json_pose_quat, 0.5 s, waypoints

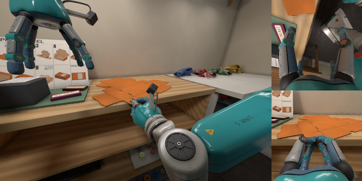R 475 30 3, 91 42 -1, 29 -65 -70, 1, tips 0 -7 121, 7 0 123, 0 8 123, -7 0 123. L 368 200 148, 0 0 -100, 0 -100 0, 126, tips 0 73 123, 73 0 123, 0 -73 123, -73 0 123. Base. Camera 171 8 160, 94 8 -33, 9 -100 0
{"right": {"position": [0.475, 0.030, 0.003], "rotation": [0.399, -0.702, 0.123, -0.578], "gripper": 0.001, "thumb": [0.000, -0.007, 0.121], "index": [0.007, 0.000, 0.123], "middle": [0.000, 0.008, 0.123], "ring": [-0.007, 0.000, 0.123]}, "left": {"position": [0.368, 0.200, 0.148], "rotation": [0.000, -1.000, 0.000, 0.001], "gripper": 0.126, "thumb": [0.000, 0.073, 0.123], "index": [0.073, 0.000, 0.123], "middle": [0.000, -0.073, 0.123], "ring": [-0.073, 0.000, 0.123]}, "base": [0.000, 0.000, 0.000]}

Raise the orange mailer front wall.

{"right": {"position": [0.468, 0.041, 0.003], "rotation": [0.321, -0.680, 0.210, -0.625], "gripper": 0.000, "thumb": [0.000, 0.016, 0.104], "index": [-0.027, 0.000, 0.091], "middle": [0.000, -0.027, 0.090], "ring": [0.027, 0.000, 0.090]}}
